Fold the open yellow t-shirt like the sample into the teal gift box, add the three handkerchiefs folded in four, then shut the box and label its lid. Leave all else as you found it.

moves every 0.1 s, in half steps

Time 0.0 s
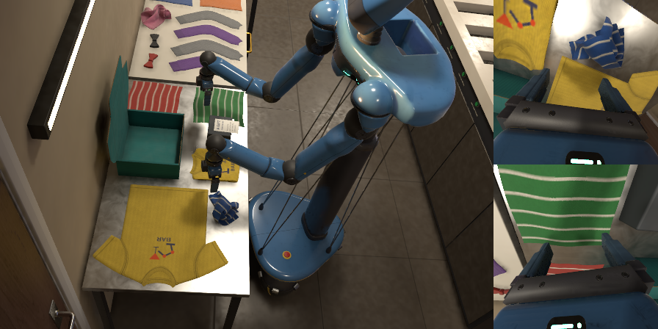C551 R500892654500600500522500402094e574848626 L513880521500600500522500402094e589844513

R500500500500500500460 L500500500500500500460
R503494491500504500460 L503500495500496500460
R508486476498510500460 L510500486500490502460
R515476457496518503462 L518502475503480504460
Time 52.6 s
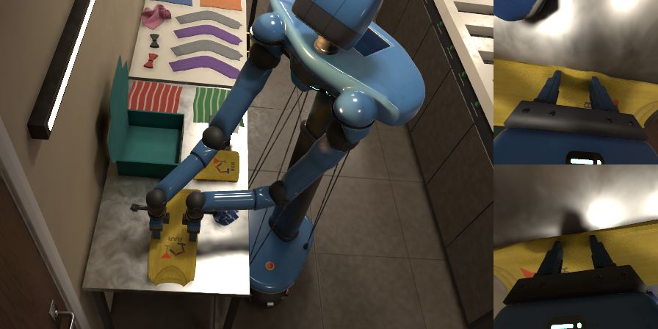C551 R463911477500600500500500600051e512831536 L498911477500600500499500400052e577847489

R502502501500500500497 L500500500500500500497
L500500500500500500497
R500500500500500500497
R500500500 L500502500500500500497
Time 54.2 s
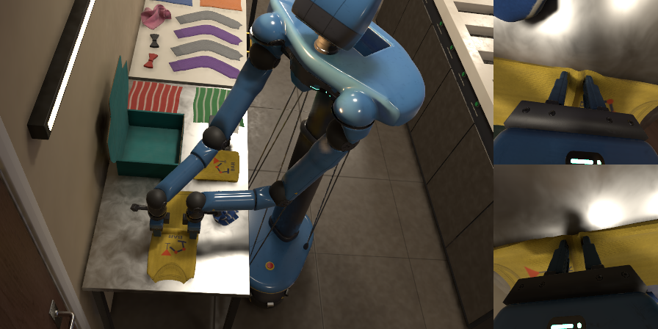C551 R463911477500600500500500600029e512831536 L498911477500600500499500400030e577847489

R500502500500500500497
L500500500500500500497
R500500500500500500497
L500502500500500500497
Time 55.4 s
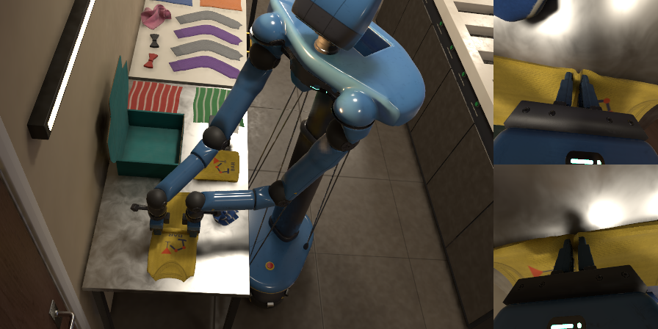C551 R463911477500600500500500600014e512831536 L498911477500600500499500400015e577847489

R499502502500500500497
L500502500500500500497
R502502501501500498497
L500502500500500500497
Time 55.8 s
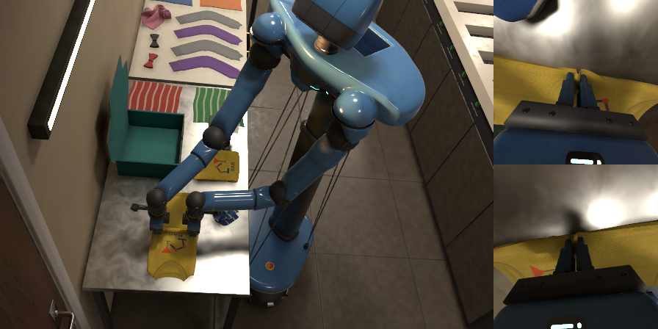C551 R463911477500600500500500600010e512831536 L498911477500600500499500400011e577847489

R500502500500500500497
L500502500500500500497
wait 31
R500502500500500500497 L500502500500500500496
R500500500500500500497 L500500500
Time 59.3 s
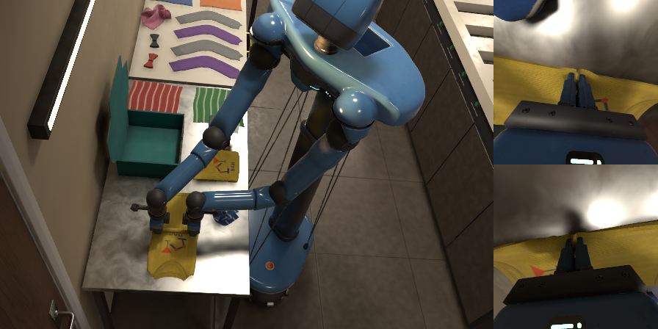C551 R463911477500600500500500600008e512831536 L498911477500600500499500400009e577847489

R500496500500500500497 L500496500
R500492500500500500497 L500492500
R500488500497500500497 L500486500497500500500
R500482500493500499500 L501482498493500499497
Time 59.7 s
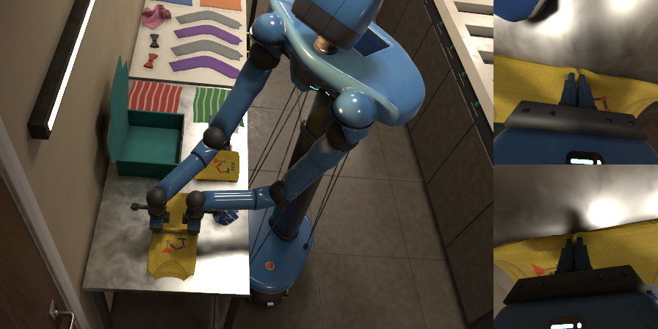C551 R463910477500600499500501600007e513833537 L498910477500600499499499400008e578847489

R498474499490500499500 L501474498490500499500
R498466499489500501500 L500466500489500501500
R500460497489500501500 L498460499489500501500
R501456498490500499500 L500456497490500499500
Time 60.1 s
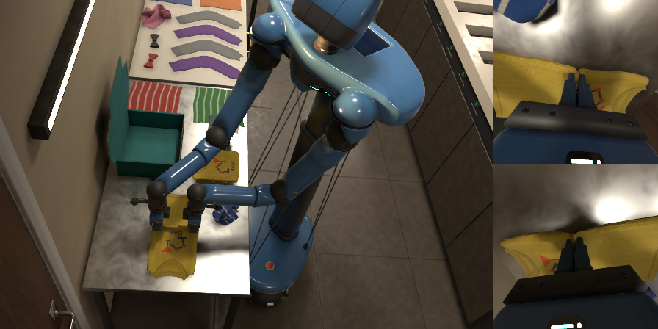C551 R463903477500600491500509600007e515836542 L498903476499600491499491400007e578848491

R500452497490500499500 L500452500490500499500
R500450497490500499500 L500450500487498500500
R498448499489500501500 L498448499487498500500
R500448500487500500500 L498448499490500499500
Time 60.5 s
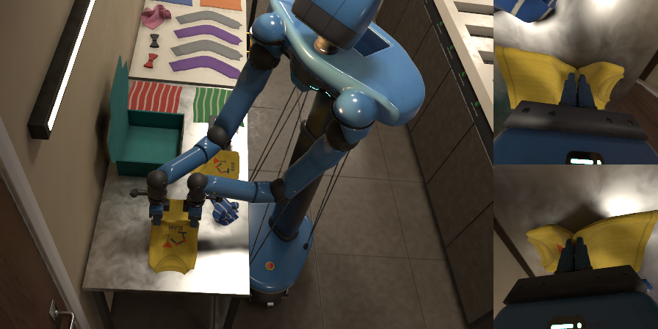C551 R463891476499599483500517599007e517839545 L498892476500598482500482402007e577847492

R500450500488500498500 L498450499490500499500
R497452497490500499500 L500452497487500500500
R497456497486502501500 L498456496484504500500
R497456497483506501500 L497458495483508501497
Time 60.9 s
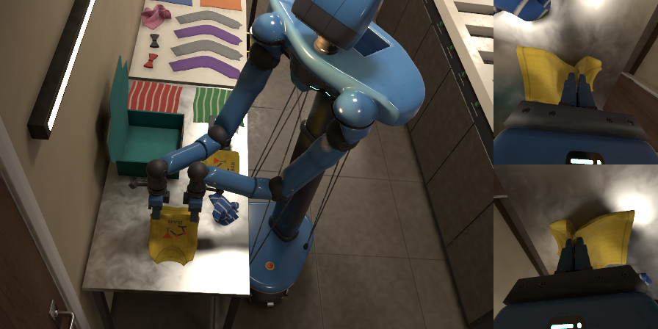C551 R462881476499596473501527596007e517840548 L498881475499596473499473404007e575847494

R496458499483508501500 L495456493483508501500
R496456499482508500500 L494456492482508500500
R496456499482508500500 L493456489480508502500
R494458498480508502500 L493456489480508502500
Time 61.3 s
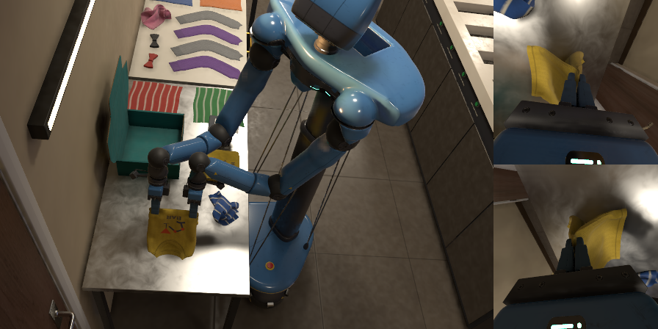C551 R461871475496592461506539592007e518842551 L496871473496592461493460408007e574846495

R491458498480508502500 L492456488483508501500
R493456499483508501500 L490456487483508501500
R492456501483508501500 L490456487480508502500
R492458501480508502500 L490458487480508502500
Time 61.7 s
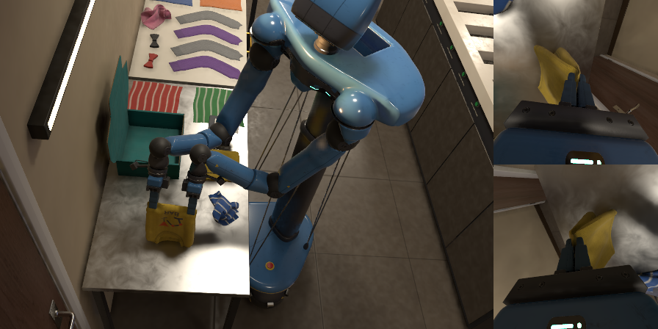C551 R459862475493586449511551585007e518843554 L494862471492586449488448415007e572845497

R493466499483508501500 L491466489485506503500
R496476499489504501500 L494474492489504501500
R497486500494502500500 L498486496
hold
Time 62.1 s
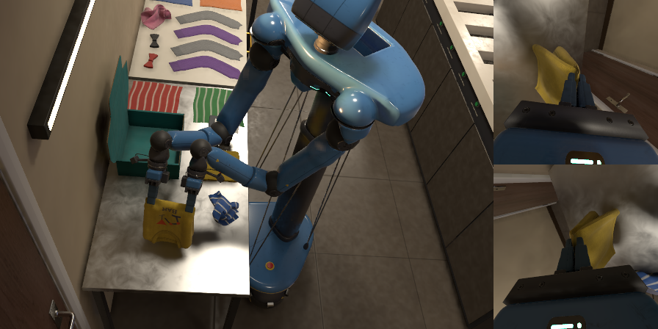C551 R458856475490581442514559580007e519844556 L493856469490581442486441420007e570844498

hold
hold
hold
hold
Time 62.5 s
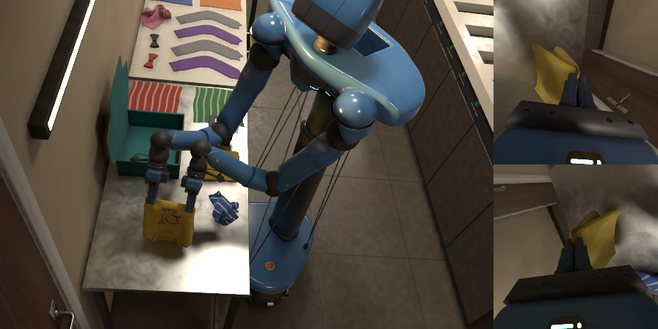C551 R458856475490581442514559580007e519844556 L493856469490581442486441420007e570844498

hold
hold
hold
hold
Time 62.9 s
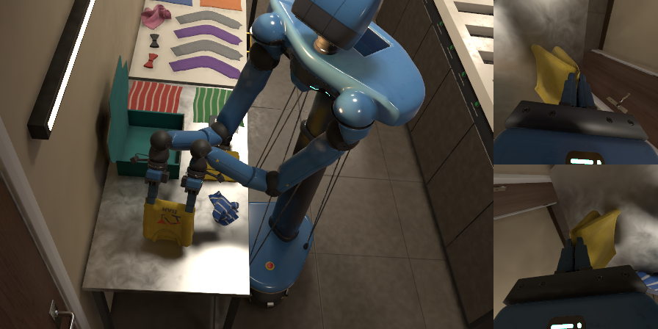C551 R458856475490581442514559580007e519844556 L493856469490581442486441420007e570844498

hold
hold
hold
hold
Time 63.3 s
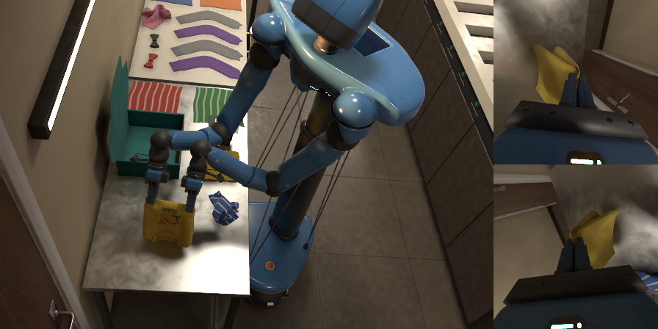C551 R458856475490581442514559580007e519844556 L493856469490581442486441420007e570844498

hold
hold
hold
hold
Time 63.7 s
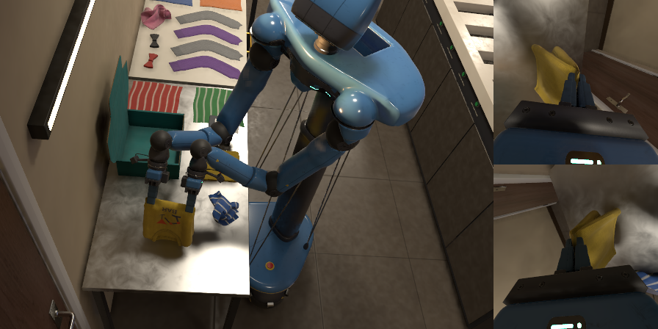C551 R458856475490581442514559580007e519844556 L493856469490581442486441420007e570844498

hold
hold
hold
hold
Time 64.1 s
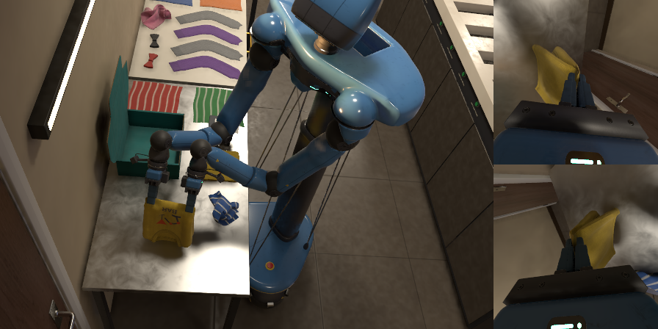C551 R458856475490581442514559580007e519844556 L493856469490581442486441420007e570844498

hold
R502492501497506500500 L501492496497506500500
R503484503496510502500 L501484490496512502500
R508476506495516503500 L502476486493516502500
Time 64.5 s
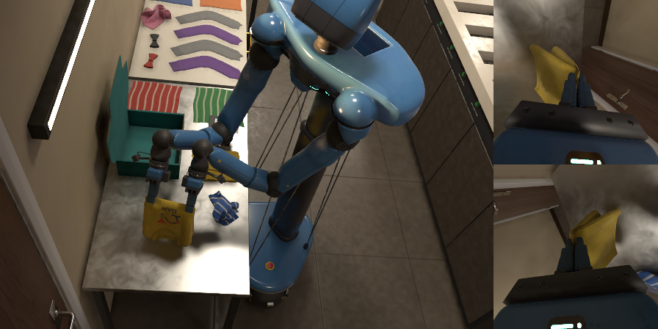C551 R458854476486580441518561578007e520845556 L493854467486580441482440422007e571845497

R509468508492520504500 L503468484492520504500
R509466508490522502500 L501466483491520505500
R511468509492522504500 L500466484489520504500
R511468509492522504500 L500466484490522502500
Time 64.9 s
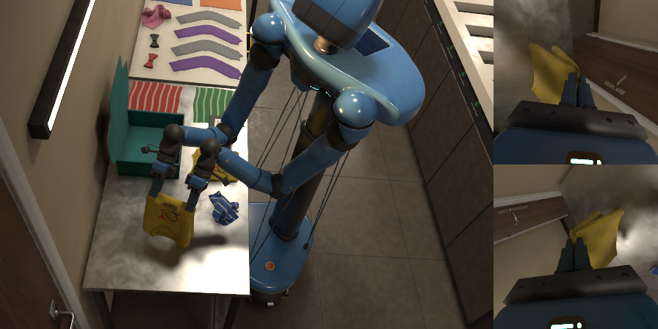C551 R461847478474575440528566570007e524847558 L493847464474575439472434431007e575846497

R511468509490522502500 L500468484492522504500
R511468509492520504500 L499470486492522504500
R512468510492522504500 L500468487492522504500
R514470512495524503500 L502468488493522502500
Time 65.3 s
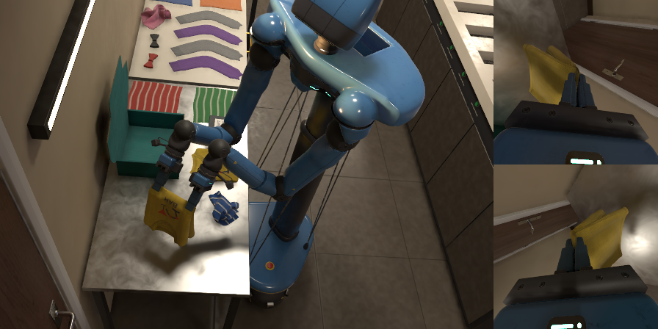C551 R463840480462571440538571560007e528848560 L493840461462571441462429440007e578848495

R517470511497522500500 L501470490496524502500
R517470511498522499500 L501472490499524502500
R517472511499524502500 L501472490499522502500
R519472511499524502500 L499470492500524500500
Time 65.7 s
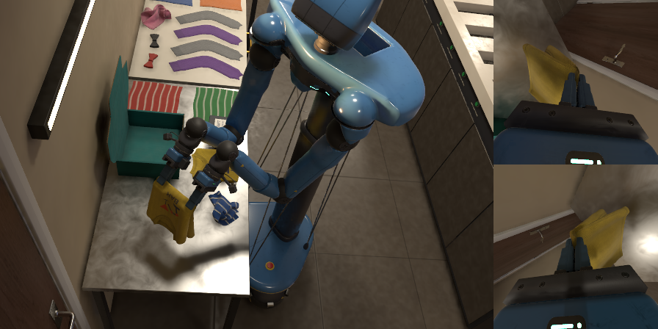C551 R467834482452570447547572551007e530849558 L493834459452570447453428449007e579848493

R521472512500524500500 L501470493500524500500
R522472514500524500500 L501472493499524502500
R522472514500522500500 L500474494497522500500
R519478511500518500500 L501478496497518500500
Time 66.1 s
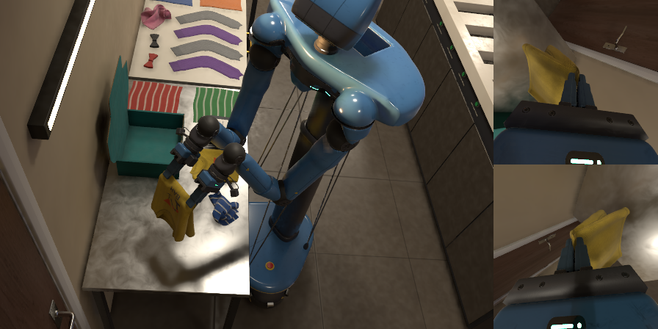C551 R472827485443570456555572542007e532848555 L493828457443569456445428458007e578848490

R513484506499514502500 L500484497500514500500
R507492504500508500500 L501492498
L500496500500502500497
hold
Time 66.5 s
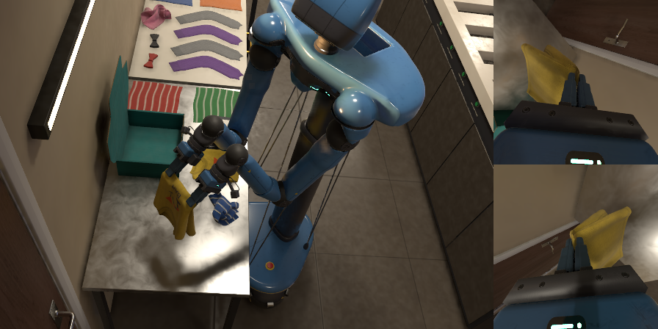C551 R473826486441570459557572540007e533848553 L493826457441569459443428461007e578847489

hold
hold
R500500500
hold
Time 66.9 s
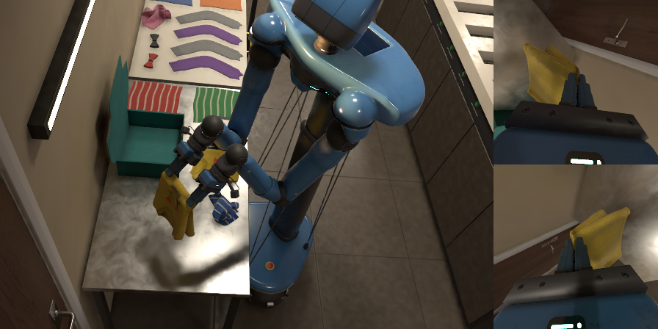C551 R473826486441570459557572540007e533848553 L493826457441569459443428461007e578847489

hold
hold
B500499497
B499496488
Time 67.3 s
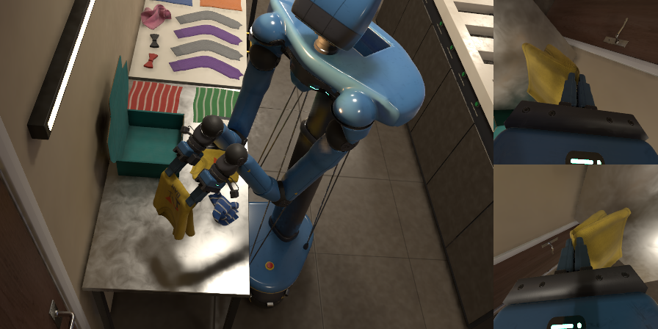C551 R472826487441570459557572539007e533848554 L492826458440569459443428461007e577847489

B498492475
B497487462
B495483451
B494480441
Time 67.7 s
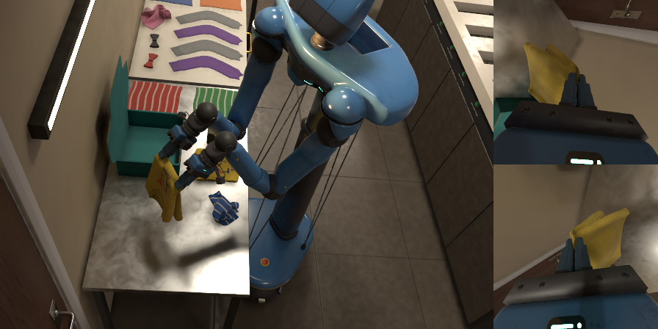C551 R463826509436570467562572532007e532848566 L479826478436569467438428469007e569847497

B493478434
B493477429
B493476427
B493476427
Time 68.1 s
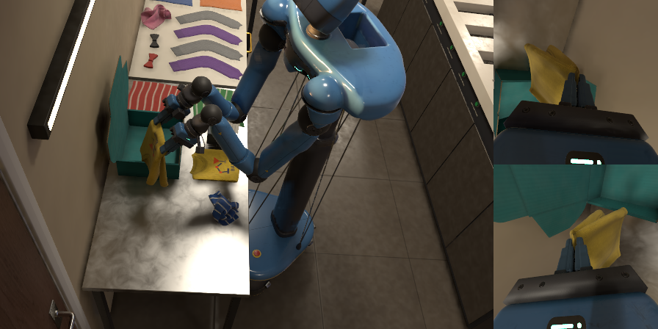C551 R455826550431570482567572518007e534848590 L464826516430569482433428483007e556847515

B493477429
B493479435
B494481442
B496484452
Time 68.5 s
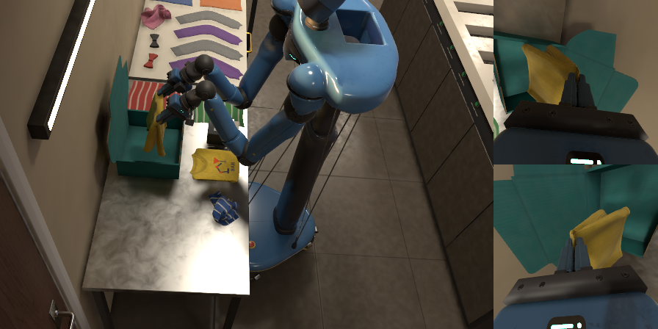C551 R455826588428570495569572504007e540848611 L457826552428569495431428496007e547847533

B497488464
B498492477
B499497490
hold
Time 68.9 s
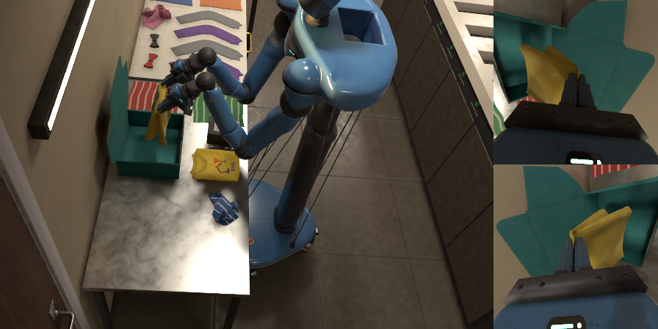C551 R456826598428570499570572500007e544848619 L456826563428569499431428500007e544847541

hold
hold
hold
hold
